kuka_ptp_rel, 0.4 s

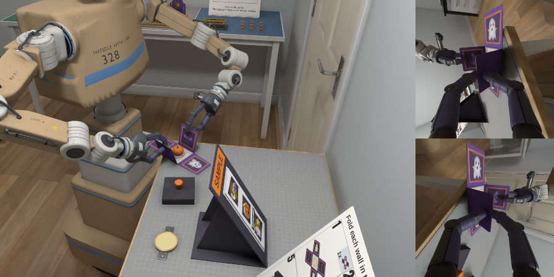R joints 85 74 -116 117 -10 18 58, 367 -211 66, 28 82 -50, 16 47 87, 2, tips 0 -5 143, 0 13 148. L joints 72 1 -71 46 -66 29 22, 408 -86 67, -28 -82 -50, 16 47 -87, 2, tips 0 4 143, 0 -14 148. Torso joints 444. Base. Camera 818 -937 727, -30 74 -59, 92 39 1

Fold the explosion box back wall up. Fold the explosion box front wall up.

R: PTP_REL {A1 -3.58, A2 -1.41, A3 0.20, A4 -1.62, A5 5.93, A6 2.00, A7 -0.43}
R: GRIP(37.5)
R: SET_thumb({thumb_x 0.0, thumb_y -23.3, thumb_z 1.8})
R: SET_index({index_x 0.0, index_y 9.1, index_z -0.7})
L: PTP_REL {A1 -1.39, A2 -1.04, A3 0.05, A4 -2.51, A5 1.74, A6 3.64, A7 -1.57}
L: GRIP(38.1)
L: SET_thumb({thumb_x 0.0, thumb_y 24.9, thumb_z 2.5})
L: SET_index({index_x 0.0, index_y -7.9, index_z -0.1})
